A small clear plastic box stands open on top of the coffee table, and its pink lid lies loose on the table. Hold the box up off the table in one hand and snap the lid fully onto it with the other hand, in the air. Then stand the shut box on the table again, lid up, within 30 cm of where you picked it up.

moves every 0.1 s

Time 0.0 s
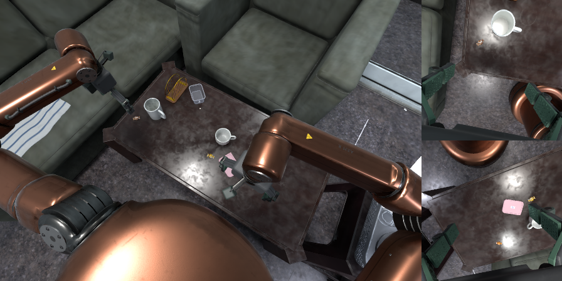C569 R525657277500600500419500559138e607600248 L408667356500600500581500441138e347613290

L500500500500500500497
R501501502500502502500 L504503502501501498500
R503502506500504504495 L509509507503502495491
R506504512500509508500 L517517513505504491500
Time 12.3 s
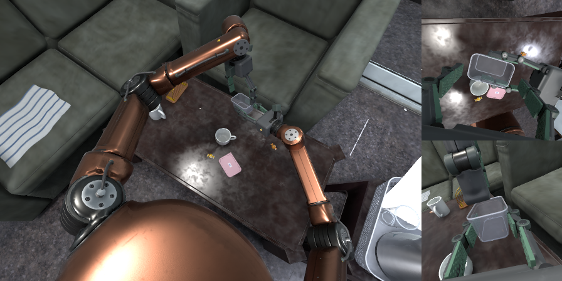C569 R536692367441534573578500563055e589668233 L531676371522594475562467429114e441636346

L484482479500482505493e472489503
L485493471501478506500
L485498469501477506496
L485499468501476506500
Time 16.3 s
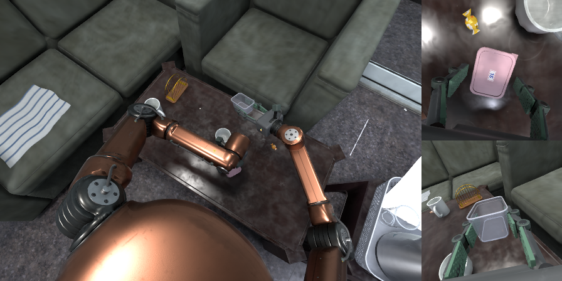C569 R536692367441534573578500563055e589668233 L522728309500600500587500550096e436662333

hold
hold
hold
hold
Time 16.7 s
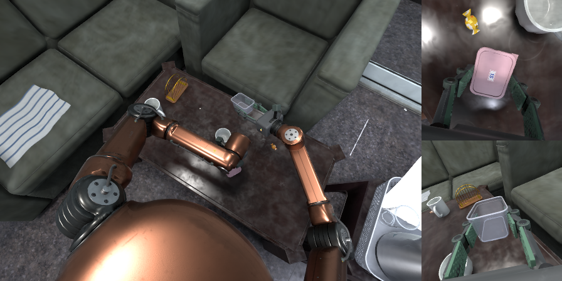C569 R536692367441534573578500563055e589668233 L522728309500600500587500550076e436662333

hold
hold
hold
hold
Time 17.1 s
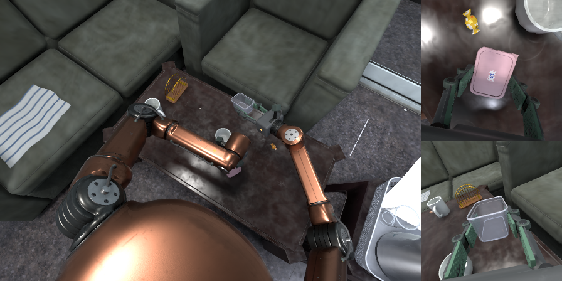C569 R536692367441534573578500563055e589668233 L522728309500600500587500550075e436662333

L500489501
L500477502
L501460504
L501448505e505476515
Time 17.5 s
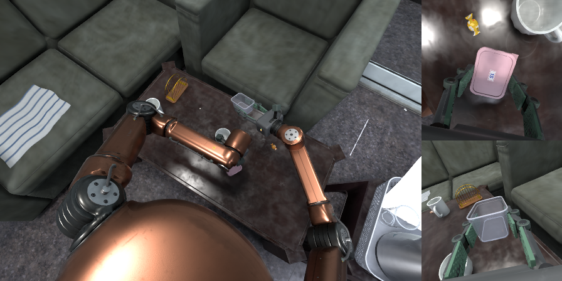C569 R536692367441534573578500563055e589668233 L522720310500600500587500550075e436659335

L500439506
L500433506
L500431508e508464519
L500431512499500500500e505450523
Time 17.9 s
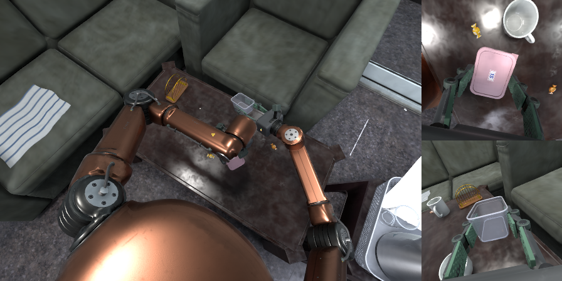C569 R536692367441534573578500563055e589668233 L522702312501600500587499550075e438650340

L497438525497499499500e493447522
L494447539495497498500e479452517
L491456551493496497500
L491461558493496495500
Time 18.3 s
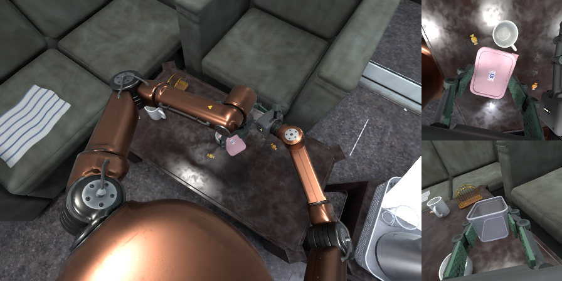C569 R536692367441534573578500563055e589668233 L520683325503600495585500552075e434635346

L491463560493496495500
L493466561493496495500
L501474563493495494500
L510482564492495494500
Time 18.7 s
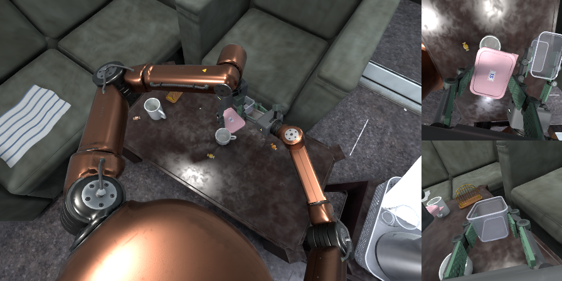C569 R536692367441534573578500563055e589668233 L519673342508599488583500556075e425627348

L519491565492494493500
L524496564492494493500
L527502561492494493500
L527508554493495494500
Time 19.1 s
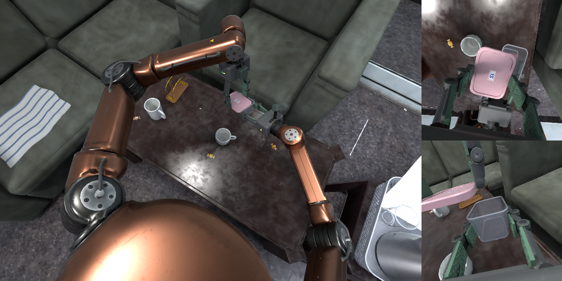C569 R536692367441535573578500563055e589668233 L526672365517596476579501561075e432626348

L522516536495496495500
L516522518
L509519505
L505512500
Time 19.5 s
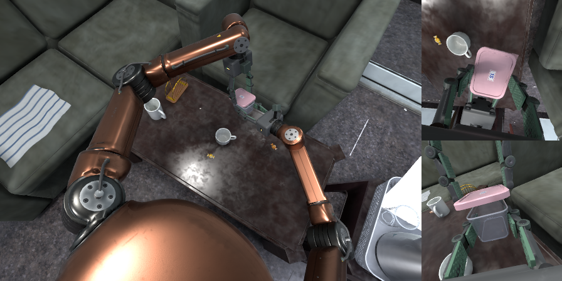C569 R536692367441535573578500563055e589668233 L531677372521594474577500563075e439629348

hold
hold
hold
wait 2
L500501499
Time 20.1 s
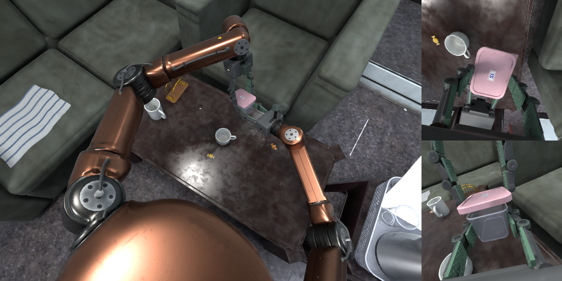C569 R536692367441534573578500563055e589668233 L532678372521594474577500563075e439630348

L500503498500501500500
L501505498
L501505498
L501505498
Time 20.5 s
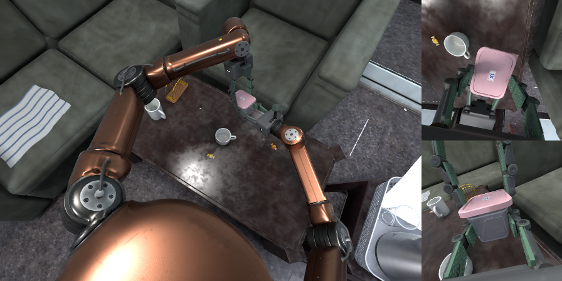C569 R536692367441534573578500563055e589668233 L532680372521594474578500563075e439630348

L501505498
L501506498
L502506498
L502506498
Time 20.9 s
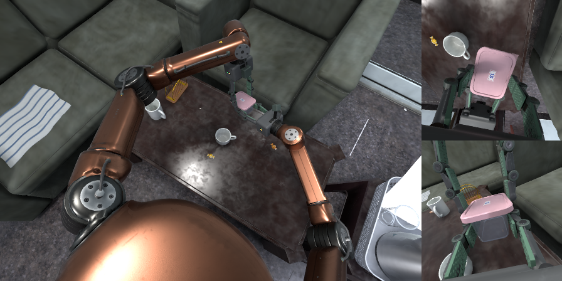C569 R536692367441535573578500563055e589668233 L533682371521594474578500563075e440631347

L502507497
L502510496
L503512496
L503513495
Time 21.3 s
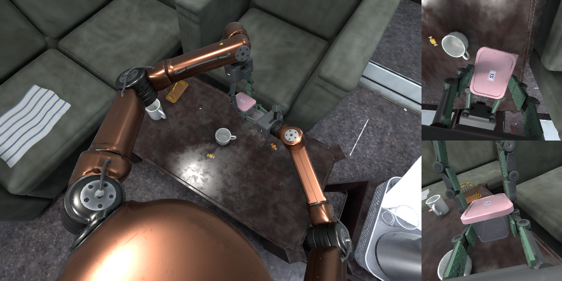C569 R536694367441536573578500563055e589669233 L533683371521594474578500563075e440632347

L503514495
L503515495
L503515495
L502514495
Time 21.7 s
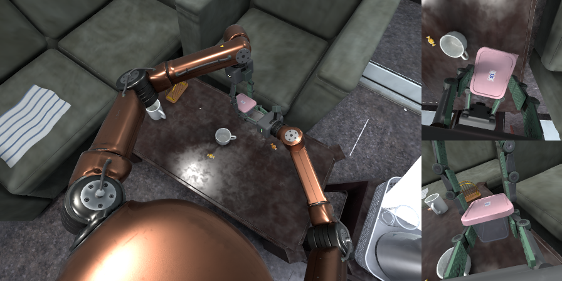C569 R537695367442537573578500563055e589668233 L534685370521594474578500563075e440633347

L502513495
hold
hold
hold
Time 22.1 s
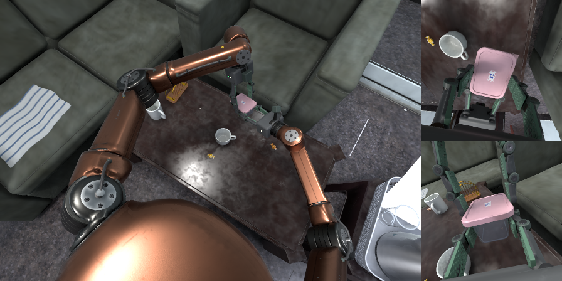C569 R537695367442537573578500563055e589668233 L534685370521594474578500563075e440634347

L501511496
hold
hold
L499505497
L498500499
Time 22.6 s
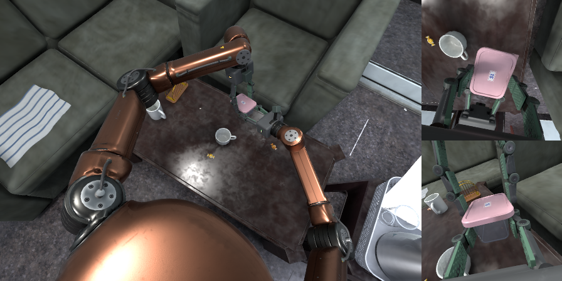C569 R537695367442537573578500563055e590668233 L534685370521594474578500563075e440634347

L497495500
L497492501
L497491502499500500500
L498492502
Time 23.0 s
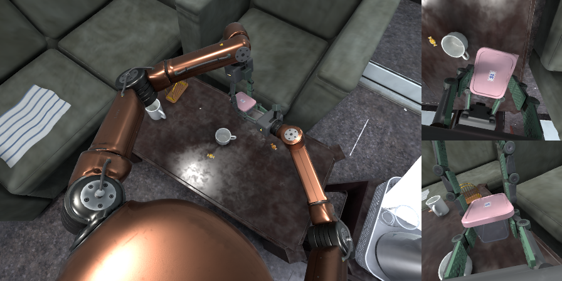C569 R536693367441536573578500563055e590668233 L533683371521594474578500563075e440632347

L499494501
hold
hold
R501501499501500500534
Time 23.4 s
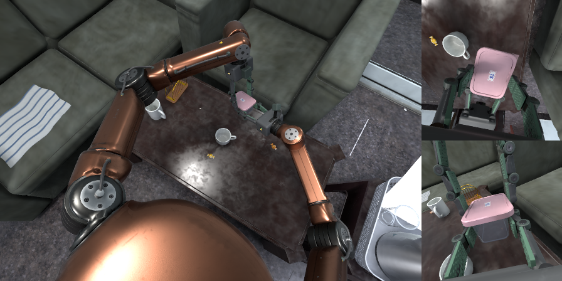C569 R536692367441535573578500563055e589668233 L533682371521594474578500563075e440632347

hold
hold
hold
hold
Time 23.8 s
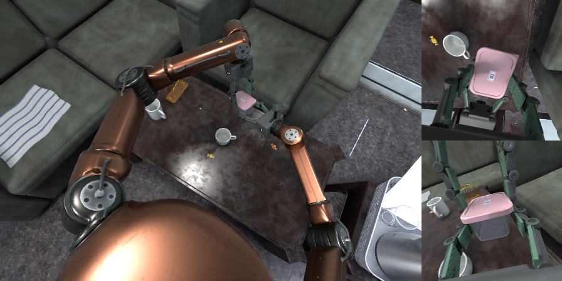C569 R536692367441534573578500563080e589669233 L533681371521594473578500563075e440632347

hold
R501499498
R506496491
R513492483 L498500500
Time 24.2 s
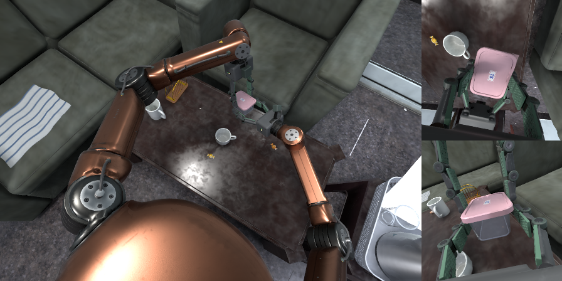C569 R536692367441534573578500563089e590669232 L533681371521594473578500563075e440632347

R523486471 L492502503503500502500
R531482461 L483506507506500505500
R536479455 L472511513510500508500e483494502
R537478454 L462515517513500511500
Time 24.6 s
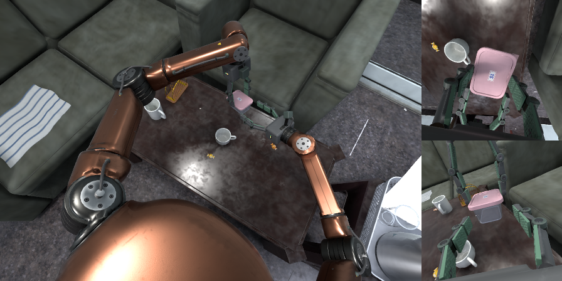C569 R545687356442534574578499562089e599667222 L528683373517596478578500563075e437631348

R532480459 L454519521516500513500
R525483467 L452525522517500513500
R516489478 L460538518514500511500
L471551513509500508500
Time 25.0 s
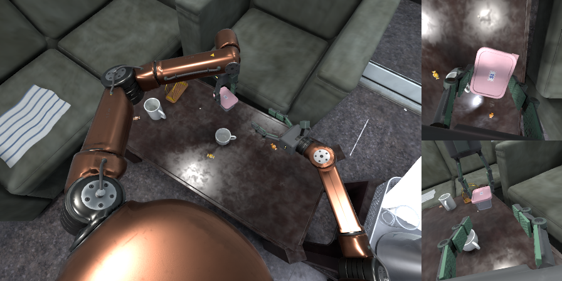C569 R553681345442534574578499562089e607664210 L515689379505600494578500563075e429630347

R503498496 L482558508
L490559504503500502500
L494551502
L497542501e500516494
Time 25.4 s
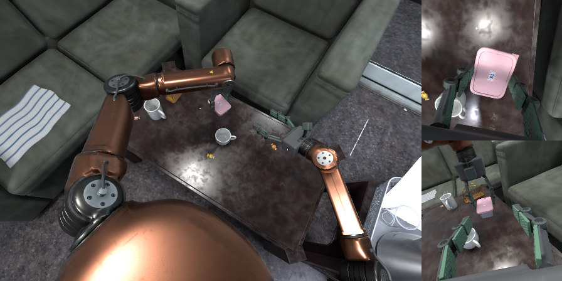C569 R555681343441534573578500563089e607664209 L509709381500600499578501563075e428638345

L497529501
L498520500
L499511499
hold
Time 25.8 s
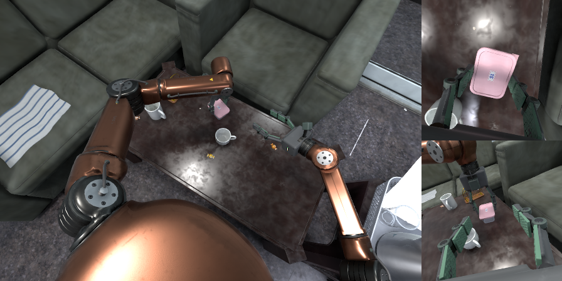C569 R555681343441534573578500563089e607664209 L509717382500600500578500563075e428641344

hold
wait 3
R501500500
hold
hold
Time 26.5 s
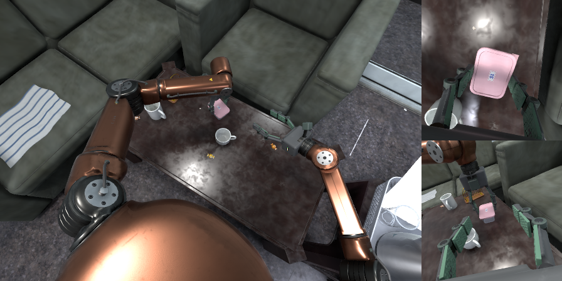C569 R555681344441534573578500563089e607664209 L509717382501600500578499563075e428641344

hold
hold
L500500500500500500500
hold
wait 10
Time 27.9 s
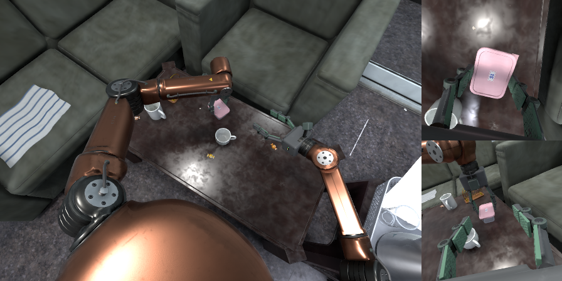C569 R555681343441534573578500563089e607664209 L509717382501600500578499563075e428641344

L500500500500500500517
hold
hold
hold
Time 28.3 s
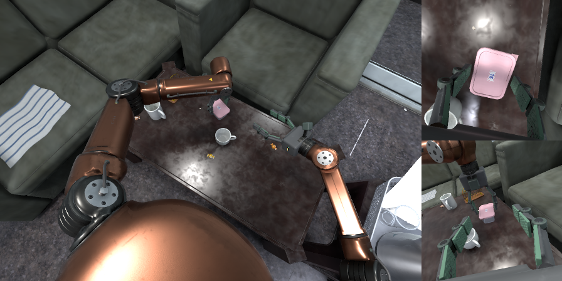C569 R555681343441534573578500563089e607664209 L509718382501600500578499563091e428641344

L500498500
L500493500500500501500
L499485499
L500473499
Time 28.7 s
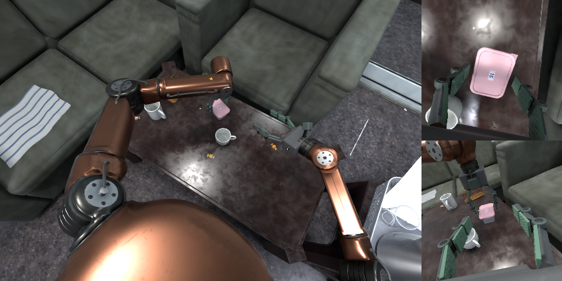C569 R555681343441534573578500563089e607664209 L509716382500600500578500563092e428640344

L499462499
L498452497
L495447493
L491448484
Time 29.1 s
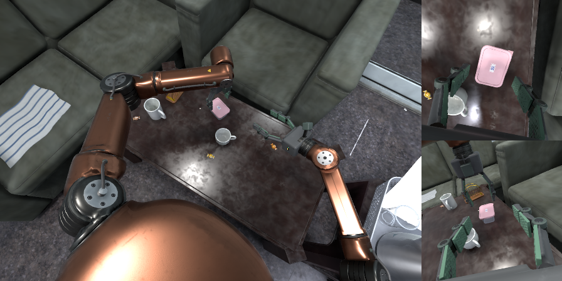C569 R555681343441534573578500563089e607664209 L508702381500600500578500563092e426635346

L486452476e478476503
L484460473
L485468474
L490479482
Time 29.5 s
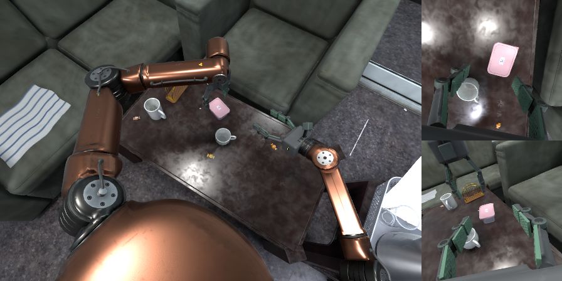C569 R555681344441534573578500563089e607664209 L504688374501600501578499563092e418628346

L494489489
L497496496
hold
hold
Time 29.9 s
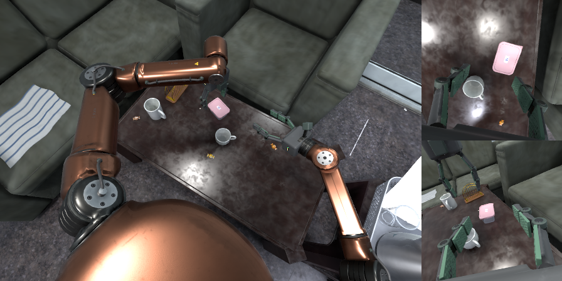C569 R555681343441534573578500563089e607664209 L502686371500600500578500563092e416627346

hold
hold
hold
hold
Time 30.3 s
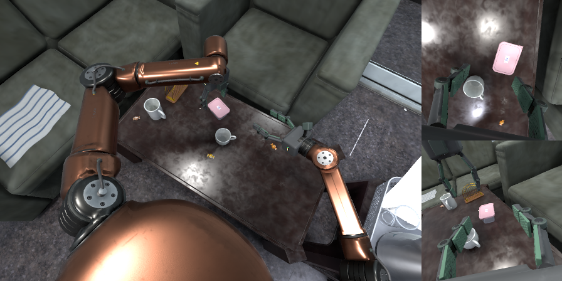C569 R555681343441534573578500563089e607664209 L502686371500600500578500563092e417627346

hold
hold
hold
hold
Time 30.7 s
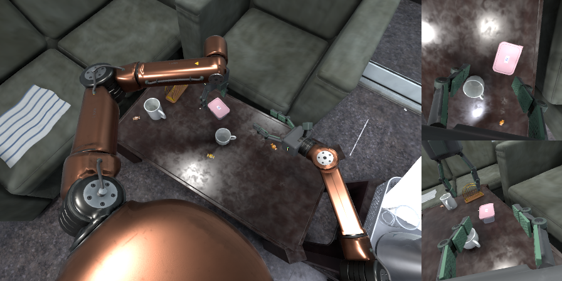C569 R555681343441534573578500563089e607664209 L502686371500600500578500563092e417627346

done
